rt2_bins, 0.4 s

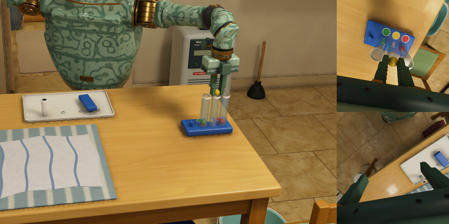R 380 -158 304, 0 0 -100, 0 100 0, 110. L 555 542 149, 1 0 -100, -50 87 -1, 19. Base. Camera 2200 564 938, -88 -9 -47, -14 99 7

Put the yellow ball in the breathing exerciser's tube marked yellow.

0 128 128 128 128 128 128 0 128 128 128 128 128 128 134 128 128 128
